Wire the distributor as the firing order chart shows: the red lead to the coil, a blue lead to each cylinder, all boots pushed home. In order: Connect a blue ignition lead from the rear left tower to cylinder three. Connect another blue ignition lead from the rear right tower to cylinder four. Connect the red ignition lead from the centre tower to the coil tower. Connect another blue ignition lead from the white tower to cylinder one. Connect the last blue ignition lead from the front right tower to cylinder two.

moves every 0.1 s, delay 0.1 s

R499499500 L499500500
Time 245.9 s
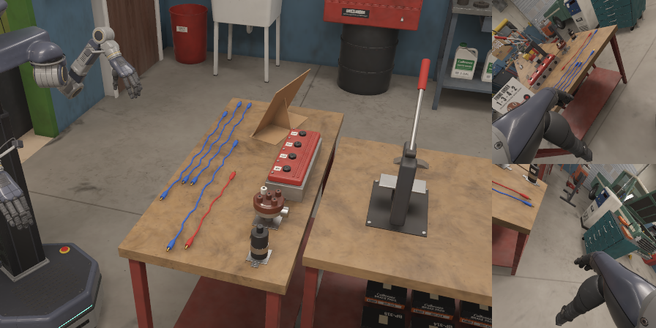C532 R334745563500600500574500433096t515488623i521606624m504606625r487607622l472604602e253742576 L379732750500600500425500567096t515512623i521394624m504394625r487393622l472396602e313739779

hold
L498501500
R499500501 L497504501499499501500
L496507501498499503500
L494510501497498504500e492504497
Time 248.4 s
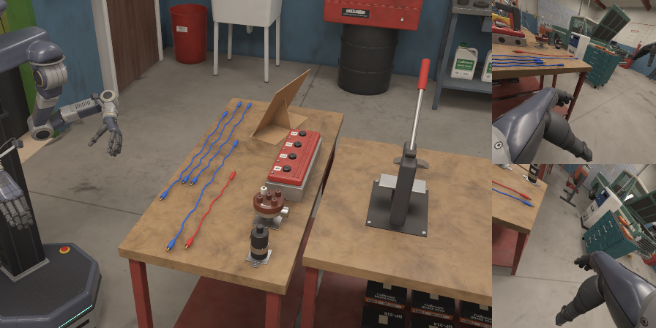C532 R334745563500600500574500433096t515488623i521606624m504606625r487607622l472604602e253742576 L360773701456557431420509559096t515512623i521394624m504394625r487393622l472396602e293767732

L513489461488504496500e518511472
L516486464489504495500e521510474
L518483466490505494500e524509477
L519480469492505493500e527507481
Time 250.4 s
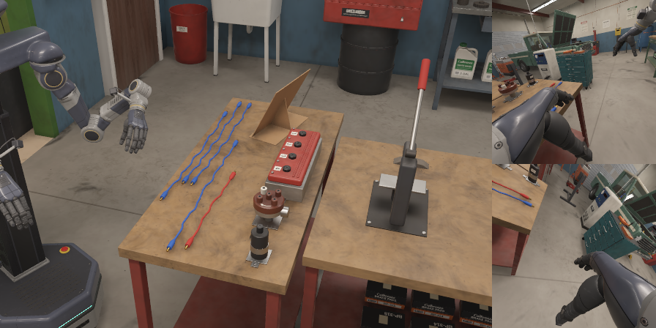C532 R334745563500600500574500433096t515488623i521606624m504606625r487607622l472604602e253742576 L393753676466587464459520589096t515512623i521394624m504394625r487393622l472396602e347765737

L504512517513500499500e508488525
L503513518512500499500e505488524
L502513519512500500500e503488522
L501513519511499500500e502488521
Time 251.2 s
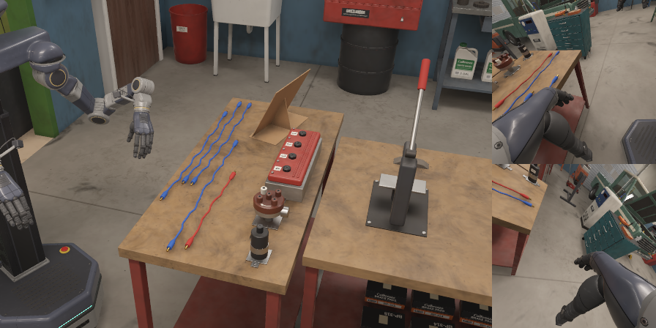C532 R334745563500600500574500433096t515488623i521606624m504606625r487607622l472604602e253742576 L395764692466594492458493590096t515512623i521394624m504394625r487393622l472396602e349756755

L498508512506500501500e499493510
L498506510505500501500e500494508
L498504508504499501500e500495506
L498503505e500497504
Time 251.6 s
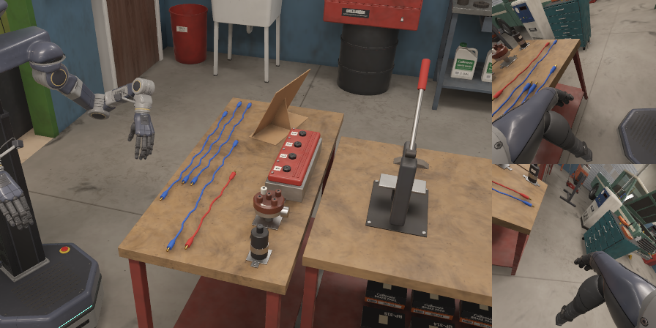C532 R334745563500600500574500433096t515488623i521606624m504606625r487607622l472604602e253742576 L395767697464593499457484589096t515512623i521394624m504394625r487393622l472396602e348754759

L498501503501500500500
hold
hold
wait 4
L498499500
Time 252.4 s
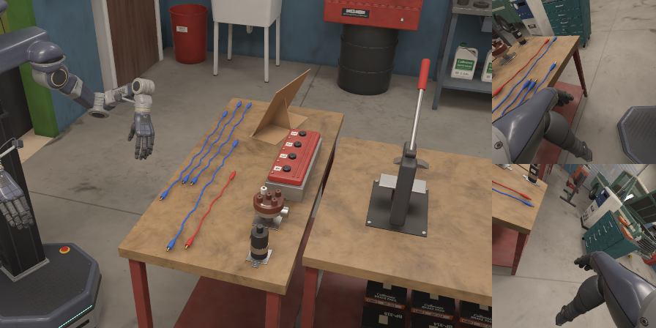C532 R334745563500600500574500433096t515488623i521606624m504606625r487607622l472604602e253742576 L394767697464593500457484589096t515512623i521394624m504394625r487393622l472396602e348753760

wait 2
R502499509499500501500 L504492504501499497500
R505499519498500502500 L510483509503498494500
R510498532496500503500 L517472515505496491500
R514497542495500504500 L522464519506495488500
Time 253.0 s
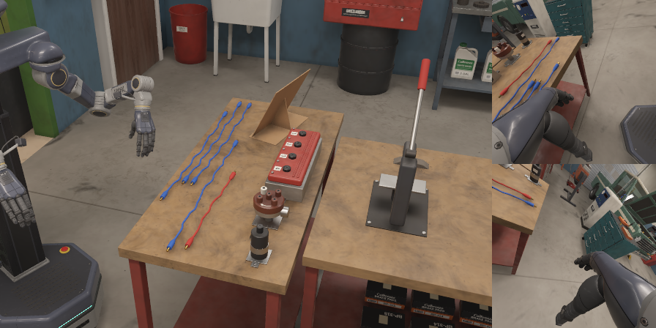C532 R336745568498600498574500433096t515488623i521606624m504606625r487607622l472604602e258741576 L398763700470595502454484588096t515512623i521394624m504394625r487393622l472396602e352749762

R516497547495501504500 L525462521506494486500
R516497547495501504500e540486502 L527464523506494486500e514473514
R515497547495500505500e542484505 L531472525506494487500e511475512
R515497547495500505500e543471502 L535482528506495488500e507482508
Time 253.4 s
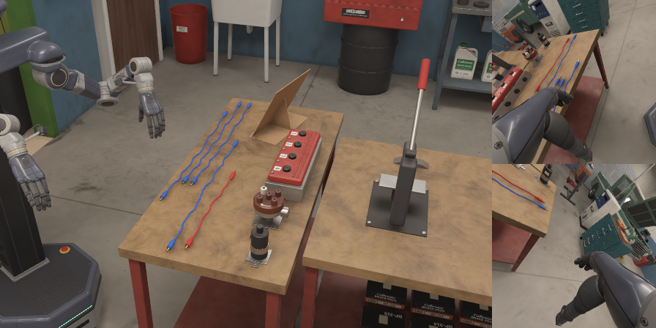C532 R343744588491599490574500433096t515488623i521606624m504606625r487607622l472604602e275735577 L411747710489599509444487582096t515512623i521394624m504394625r487393622l472396602e358738768

R516497547495500505500e541450496 L537491530505496489500e504488506
R516497546495500505500e542440500 L539495532505496489500e502491505
R515497546495501504500e543442511 L540496532505495489500e503492503
R514498547496501504500e543449523 L539496532505495489500e504492502
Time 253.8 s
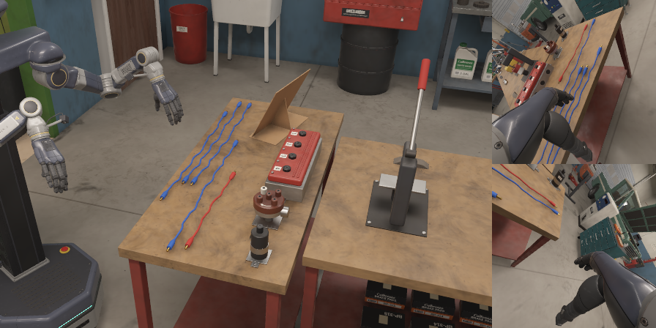C532 R351743611483597481573500432096t515488623i521606624m504606625r487607622l472604602e294712579 L431743725506598517435491576096t515512623i521394624m504394625r487393622l472396602e359734770

R515497547496500504500e542457532 L539496532505495489500e505493501
R515497546496500504500e539464540 L539496531506496489500e506493500
R515497546495500505500e535470545 L539496531506496489500e506493499
R514497544495500504500e530476547 L537496529505496489500e506494498
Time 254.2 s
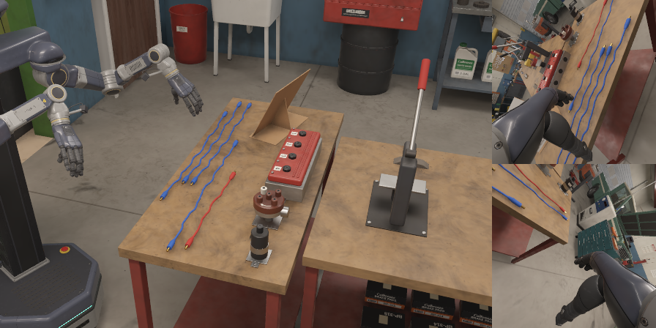C532 R358742629477594475573500432096t515488623i521606624m504606625r487607622l472604602e312695595 L447742738518595525430495571096t515512623i521394624m504394625r487393622l472396602e361730770

R511498535497500503500e521483538 L529497523504497491500e506496498
R506499523498500502500e512490526 L519498515503498494500e504498498
R502499510 L508498506
R499499502 L501498501500499498500
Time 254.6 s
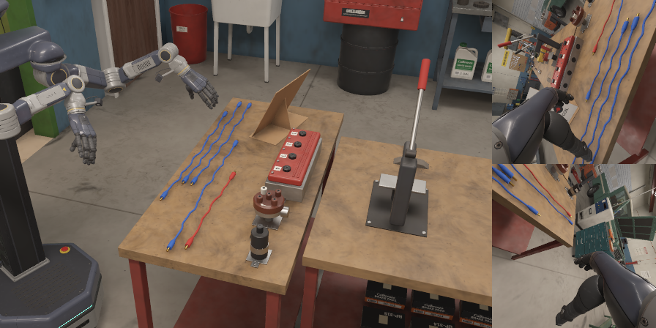C532 R362741642472591470573500432096t515488623i521606624m504606625r487607622l472604602e318690608 L460741747527592530427499568096t515512623i521394624m504394625r487393622l472396602e363728770

hold
hold
hold
hold
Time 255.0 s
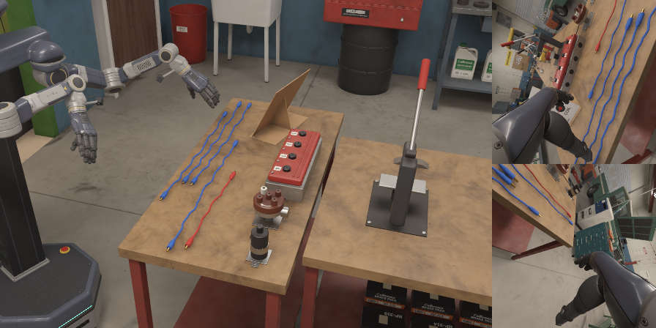C532 R362741642472591470573500432096t515488623i521606624m504606625r487607622l472604602e318690608 L460741747528591530426500567096t515512623i521394624m504394625r487393622l472396602e363729770

hold
R497499500
hold
hold
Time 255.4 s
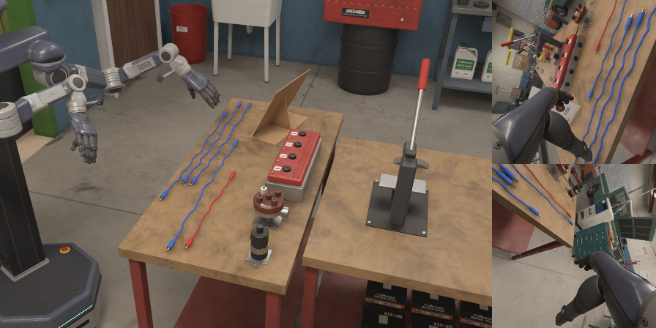C532 R362741642472591470573500432096t515488623i521606624m504606625r487607622l472604602e318690608 L460741747527591530426500567096t515512623i521394624m504394625r487393622l472396602e363729770

hold
Lm500501500
Li498500500m500515500r500508501l500501501
Li496500500m500547485r500538496l502520507
Li495500500m501554465r502562471l505552498
Lm502539454r502551450l507561471
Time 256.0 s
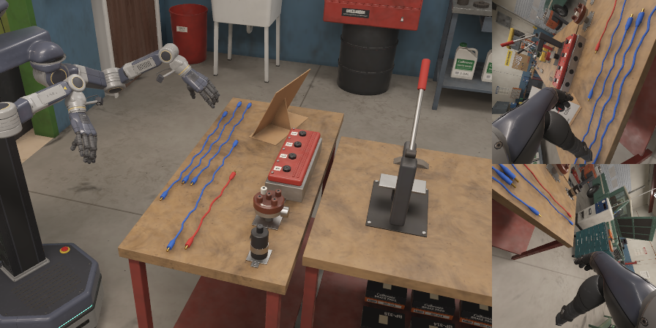C532 R362741642472591470573500432096t515488623i521606624m504606625r487607622l472604602e318690608 L460741747527591530426500567085t515512623i518395624m504430617r487422620l473410608e363729770

Li498500500m502516466r503523453l505538452
Ll502511465
Ll500499484
Lm500500499r500500498
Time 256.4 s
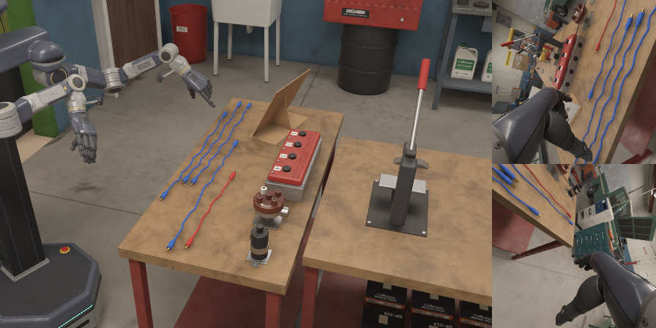C532 R362741642472591470573500432096t515488623i521606624m504606625r487607622l472604602e318690608 L460741747527591530426500567072t515512623i515395624m506457575r490460567l479461562e363729770

Rm500499500 Lr500500499
Ri498500500m500485500r500492501l500499501 Ll500500499
Ri496500500m500453485r500462496l502480507
Ri495500500m501446465r502438471l505448498
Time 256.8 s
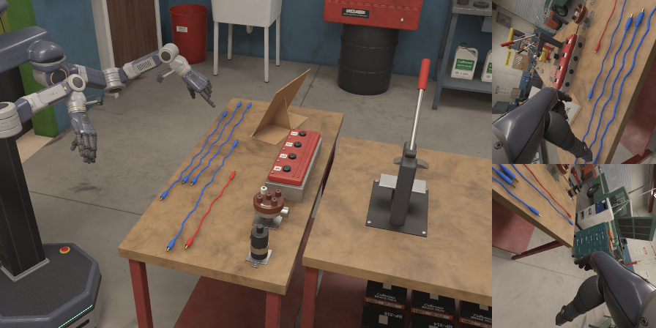C532 R362741642472591470573500432096t515488623i520606624m504595625r487600622l472603603e318690608 L460741747527591530426500567072t515512623i515394624m506457575r490460566l478461560e363729770

Rm502461454r502449450l507439471
Ri498500500m502484466r503477453l505462452
Rl502489465
Rl500501484
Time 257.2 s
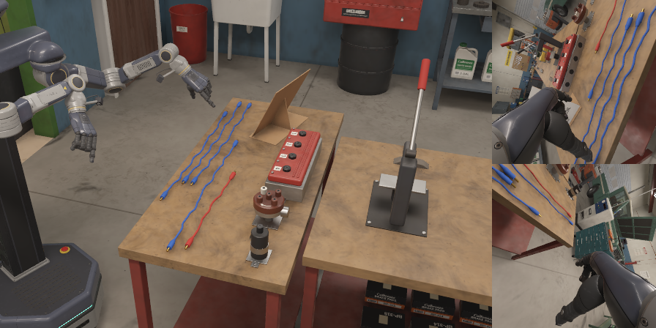C532 R362741642472591470573500432071t515488623i515605624m506544576r490540569l479538565e318690608 L460741747527591530426500567072t515512623i515394624m506457575r490460566l478461560e363729770

Rr500500498
Rr500500499 B502500501
Rl500500499 B507502505
B516504511
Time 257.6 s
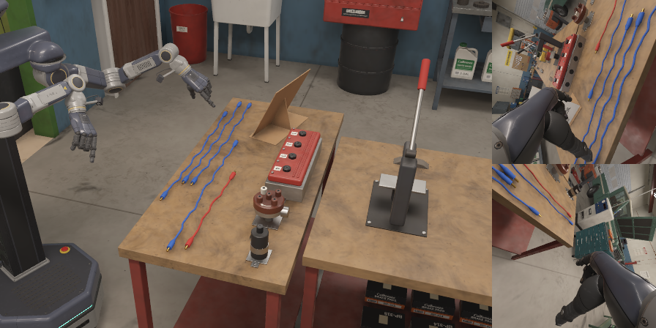C532 R362741642473591470573500432072t515488623i515606624m506543575r490540567l479539560e320690607 L460741747528591530426500567072t515512623i515394624m506457575r490460566l478461560e364729770

B524507517
B532509522
B538511527
R500500499 B544513531
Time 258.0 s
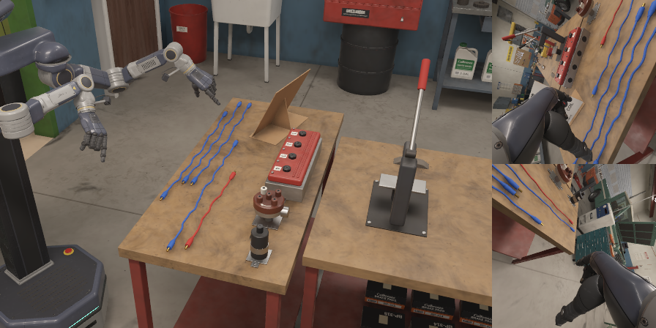C532 R379741642475591468578500437072t515488623i515606624m506543575r490540566l478539560e337690605 L469741754525591532422500562072t515512623i515394624m506457575r490460566l478461560e371729770

B549514535
B552515538
B555516540
B557517540
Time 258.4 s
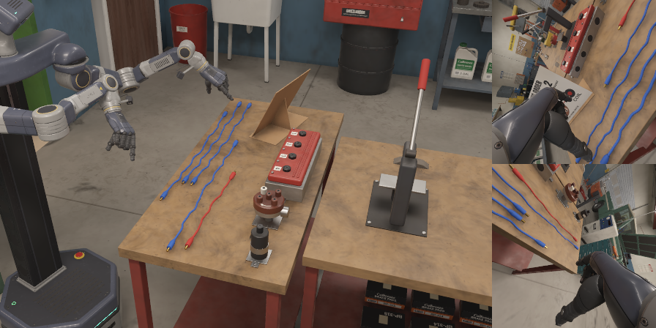C532 R402741645478591466583500445072t515488623i515606624m506543575r490540566l478539560e368690603 L480741764522591534416500554072t515512623i515394624m506457575r490460566l478461560e383729771

B557517540
B556517540
B554516539
B551515537
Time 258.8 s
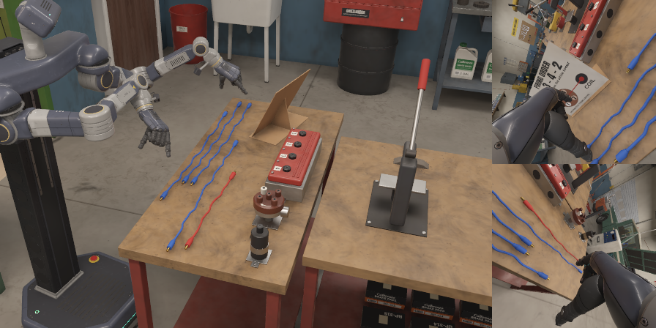C532 R434741652483591463590500457072t515488623i515606624m506543575r490540566l478539560e402690606 L495741781517591537409500542072t515512623i515394624m506457575r490460566l478461560e395729774

B547514533
B541512529
B535510525
B528508520
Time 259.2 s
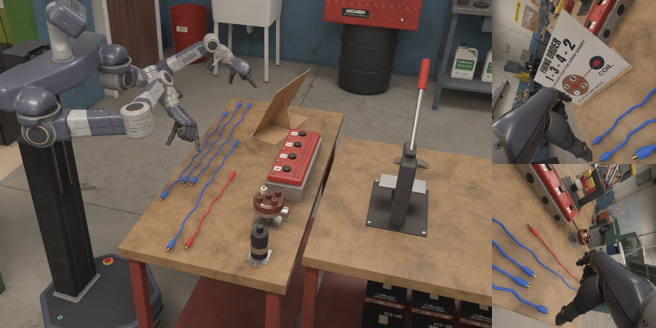C532 R452741658486591462594500465072t515488623i515606624m506543575r490540566l478539560e426690610 L503741793514591538406500534072t515512623i515394624m506457575r490460566l478461560e405729777

B521506515
B512503509
hold
hold
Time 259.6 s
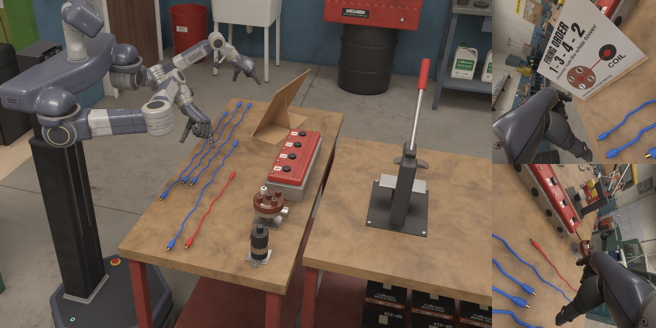C532 R461741662487591461595500468072t515488623i515606624m506543575r490540566l478539560e435690612 L506741798512591539405500530072t515512623i515394624m506457575r490460566l478461560e407729778

hold
hold
hold
R500505501497500501500t500505501i500496501e500499509 L501505503503500499500t500495501i500504501
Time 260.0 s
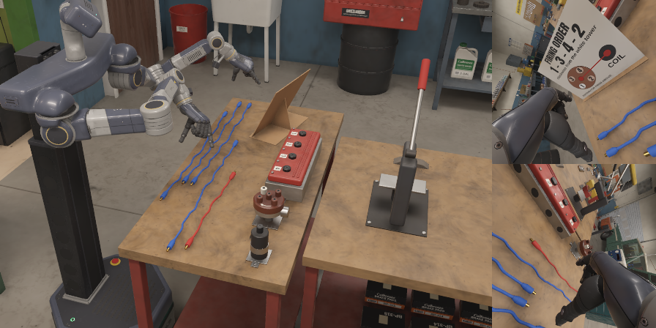C532 R460741662487591461595500468072t515488623i515606624m506543575r490540566l478539560e434690612 L505741798512591539405500530072t515512623i515394624m506457575r490460566l478461560e408729778

R497510502493500502500t500512502i500489502e499497516 L500509508507500498500t500488502i500511502
R496516503488500504500t500513501i500487501e497495525 L499516515512500496500t500487501i500513501
R496521505484500505500t500512500i500487500e495498535 L500522519516500495500t500488500i500513500
R496524506483501506500t500510500i500489500e493502542 L501524522518500494500t500490500i500511500
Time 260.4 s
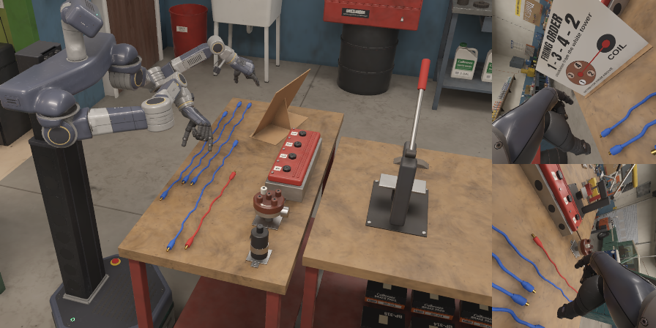C532 R459746662483584449595500468052t515501625i515592626m506543575r490540566l478539560e433689623 L506746803516585550405500530052t515499625i515408626m506457575r490460566l478461560e404735776

R496526505483501506500t500511500i500488500e491507542 L502525522518501494500t500489500i500512500
R496526504483500505500t500512500i500488500e489513541 L502526521518501494500t500488500i500512500
R496528502484500505500t500510500i500489500e488520538 L502528519516500495500t500490500i500511500
R496532498490500503500t500509500i500495500e492524525 L502532515511500497500t500491500i500505500
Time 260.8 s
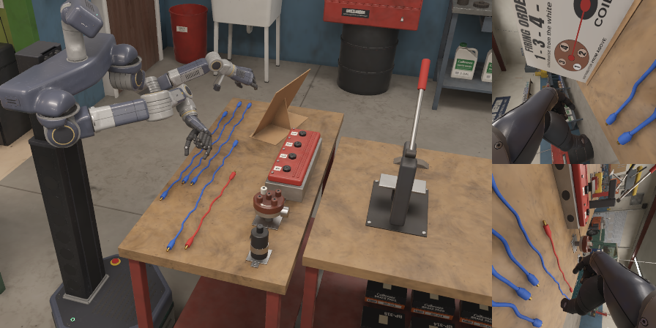C532 R458759664474564427594500467028t515516625i515575625m506543575r490540566l478539560e429694640 L508759815523565572405500531028t515484625i515425625m506457575r490460566l478461560e399744771

R496535495495499501500t500500499i500497500e495524512 L501534512506500498500t500500499i500503500e499508494
R496529493t501513497i502484496m500500498r500500498l501500498e497519505 L501529508503500499500t501487497i502516496m500500498r500500498l501500498e500509493
R497520495500500500500t500502500i500497500m500501500r500500499l501500500 L500520505t500498500i500503500m500500499r500500499l501500500
R498510497t501515497i501488497m500500498r500500498l500500498 L499509501t501485497i501512497m500500498r500500498l500500498
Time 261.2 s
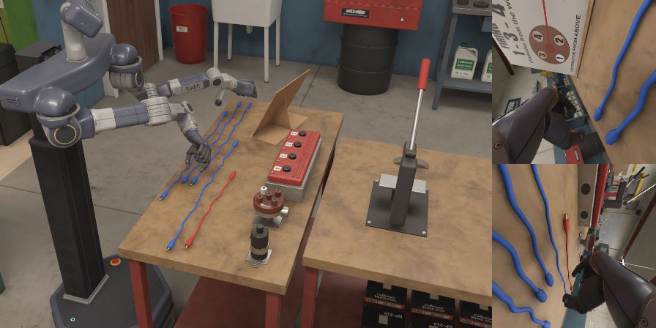C532 R457771662474560424594500467013t516525623i516564624m506543573r490540565l479539559e428703643 L509772819524560576405499531014t516475623i517436624m506457573r490460565l479461559e399748768

R498503499t499496501i498508501m500500501r500500501l500500501 Lt499504501i498492501m500500501r500500501l500500501
Ri499507501 L498499499i499493501
Rl500500501 Ll500500501
Rt500503501i500498501 Lt500499501i500501501
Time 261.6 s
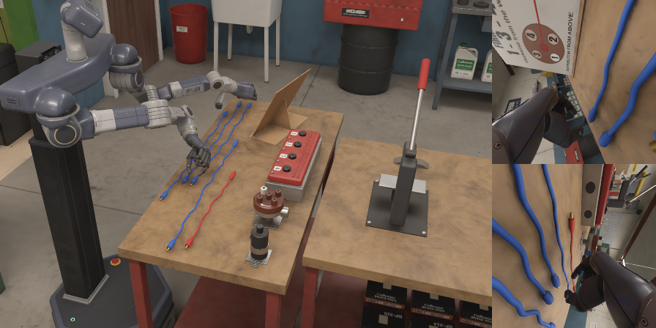C532 R456772662474560424594500467020t515522624i515571625m507543574r490540566l479539560e428703643 L509773820524560576405500531020t515478624i515429625m506457574r490460566l479461560e398748768

R499502499 L499502499t501490499i501508499m500500499r500500499l500500499
R499505499i500495500 L499505499t500497500i499502500m500500501r499500500l501500500
R498510499t501509498i501492498m500500499r500500499l500500499 L499509499i499500500m500500501
R498513499t500501500i500499500m499500500r499500500l501500500 L499512499r500500501
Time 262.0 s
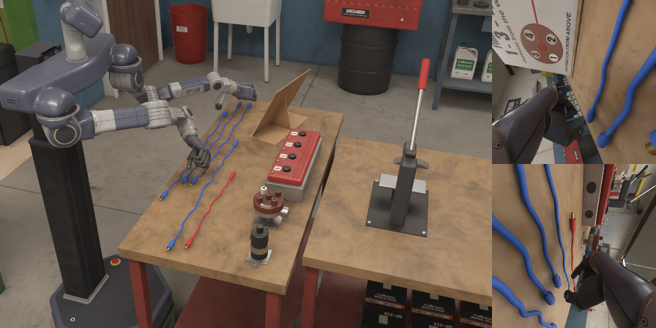C532 R456775662474560425594500467010t515529624i516565625m507543574r490540566l479539559e427705643 L509775819524560576405500531014t515473624i515432625m506457574r490460566l479461560e399749767

R499514499500499500500 L498513499
R499514499m500500501 L498513499
R498510499 L498511499
R498507499 L499506498500501499500
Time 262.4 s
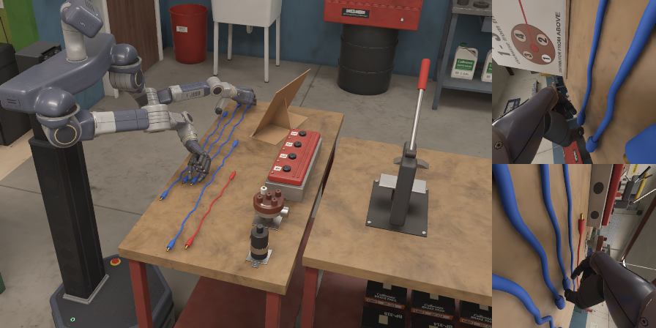C532 R456781662474560424595501468012t515528625i516566626m506543574r490540566l479539560e426709644 L508781819524561576405499531015t515474624i515432625m506457575r490460566l479461560e398751765

R499503499 L499502499
L499500500500500500500
hold
Lt501500500
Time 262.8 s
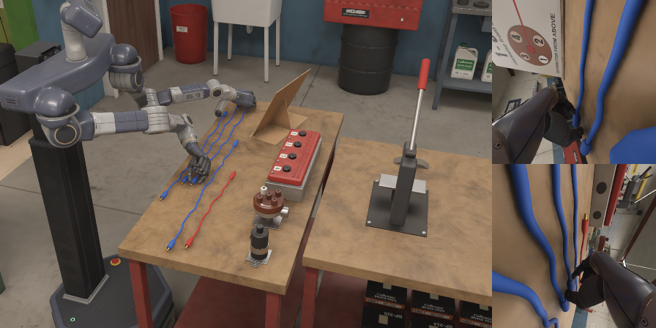C532 R456782662474560424595500468011t514528625i515566626m506543575r490540566l479539560e426710644 L509782819525560576405500532015t514474624i515432625m506457575r490460566l479461560e398751765

Rt501506500i500495500 Lt501495500i500504500
R498499500 L499499499i500505500
R497498500t501507500i501494500 L499498499t501495500i501505500
Rt501500500i501494500 Lt501496500i501506500
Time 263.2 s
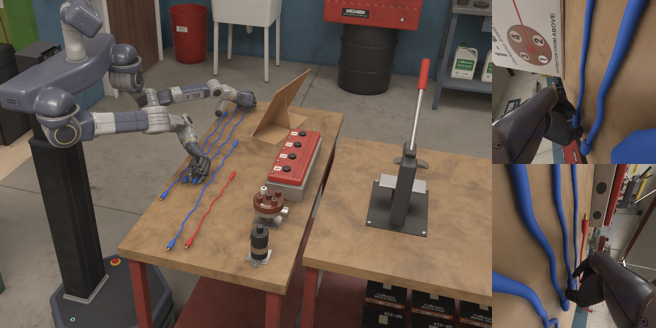C532 R456781662474560424595500468005t515532625i515563626m506543575r490540566l479539560e426710644 L509782819525560576405500532010t514471624i515435626m506457575r490460566l479461560e398751765

R499498499t500504498i500495498m500500499 Lt501496500i501506500
Rt500511496i501490496m500500497r500500498l500500498 Lt500496500i500506500
Rt501518494i502487495r501500497l500500497 Lt500501500
Ri503485495m500500497l501500497 Lt501494498i501507498m500500499r500500499l500500499
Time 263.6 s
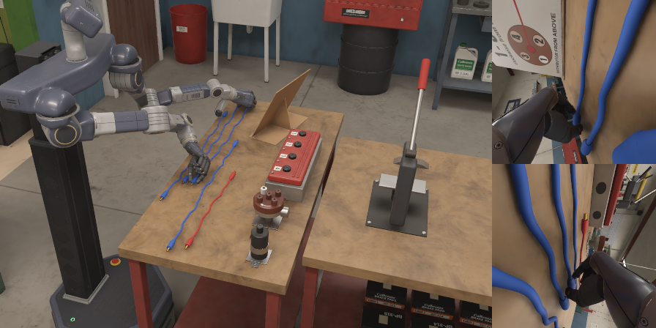C532 R456781662474560424595500468003t514534624i516560625m506543572r490540564l479539558e426709644 L509781819525560576405500532006t515469625i515439626m506457575r490460566l479461560e398751765

Rm500500497r500500497l501501497 Lt501489497i502511496m500500497r500500497l500500497
Rt502516495m500500497r500500497 Lt501492498i501507498
Rm500500497r500500497l500500498 Li501506498m500500497r500500497l501500497
Rm500500497r500500497l500500498 Lm500500497r500500497
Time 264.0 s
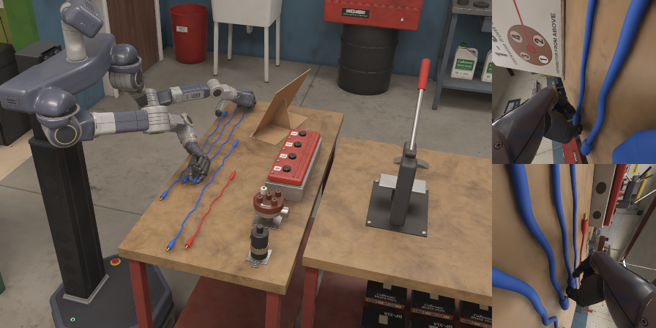C532 R456781662474560424595500468003t514534624i517561626m506544569r490540561l479540555e426709644 L509781819525560576405500532004t515468624i516440626m506456572r490460563l479461557e398751765

Lm500500497r500500497l501500498
R499495500t503515495m500500497r500501497l500501498 L498495499m500500497r500500497l500500498
R499491501 L498490498
R500484503m500500497l500501498e500490503 L498483496m500500497r500499498l500499498
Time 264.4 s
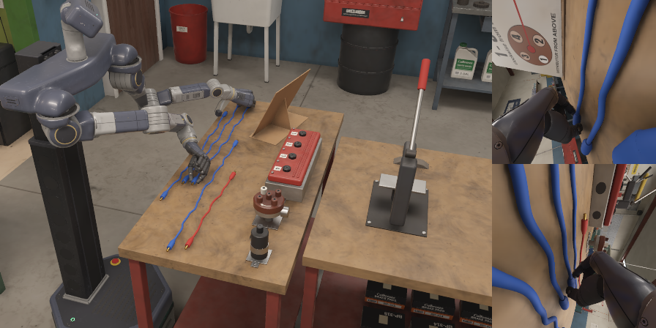C532 R456780662474560424595500468003t515534624i517561626m507544566r491540558l479540552e427708644 L509781819525560576405500532005t515468624i516440626m507456568r490460560l479461554e398751765

R500480504m500501498r499501499e500487502 L497479494
R499481504e500489502 L497480494
R499485503e499491503 L497484496m500499498r499499499l500499499
R500491501r500502499l500501500e499495502 L498491497
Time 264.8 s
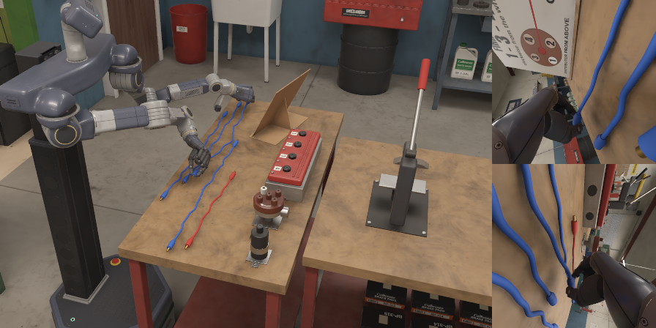C532 R457772664474560424595500468003t515534624i517561626m507545563r490541556l478541551e427703645 L508772817525560576405500532005t515468624i516440626m507456566r490459558l479460553e397750766

L499496498
hold
hold
hold
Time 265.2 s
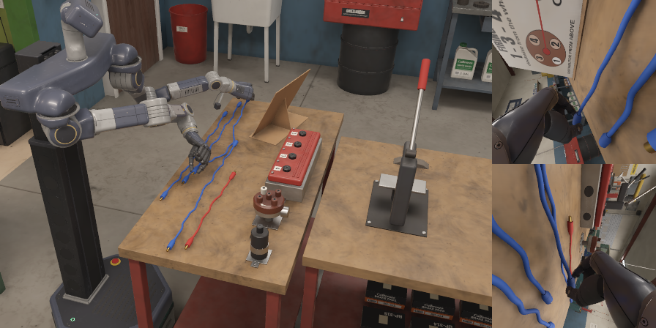C532 R457771664474560424595500468003t515534624i517561626m507545563r490543556l478542551e427703645 L508771817525560576405500532005t515468624i516440626m507455565r490459558l479459552e397750766

hold
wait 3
L499493499t501491497i501508497r500499500
L499488499t502486496i502513496r500499499
L498490499i502514495m500500499l500499499
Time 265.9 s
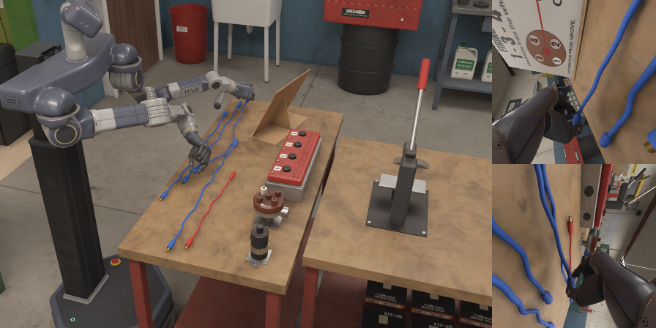C532 R457771664474560424595500468003t515534624i517561626m507545563r490543556l478542551e427703645 L508769817525560576405500532005t515467624i516440625m507455565r490458558l479459552e397749767

Rt503515495 Lt502486496r500499499
Li503515495m500500499r500499499
hold
hold
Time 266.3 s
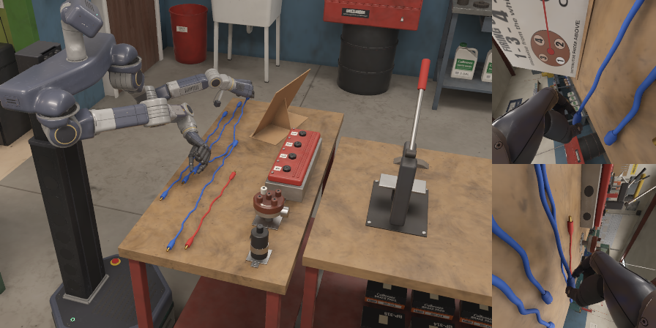C532 R457771664474560424595500468003t516534624i517561626m507545563r490543556l478542551e427703645 L508768817525560576405500532004t515467624i516441626m507455564r490457557l478458551e397749767

hold
hold
hold
R500493498502501498500 L498492495497498499500
R502485496504503495500 L498484489494496498500
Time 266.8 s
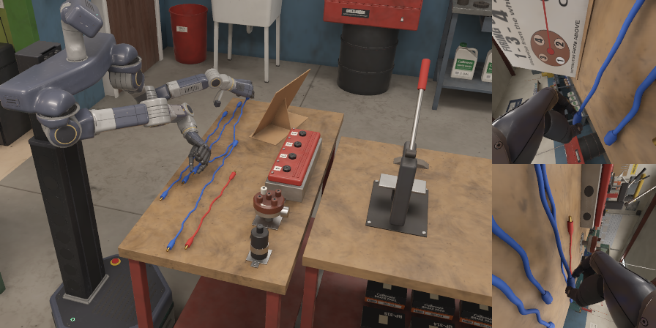C532 R457771664474560424595500468003t516534624i517561626m507545563r490543556l478542551e427702644 L508768817525561575405500531004t515467624i517441626m507455563r490457556l478458551e397749767

R505476494506505492500 L497474482490495497500
R507469492508506490500 L495467476486493496500
R507465491509507490500e506472482 L495463474484491496500t503484495i502516494m500500499r500500499
R507465491509508490500e502467485 L495464474484491496500t503485496i501514495
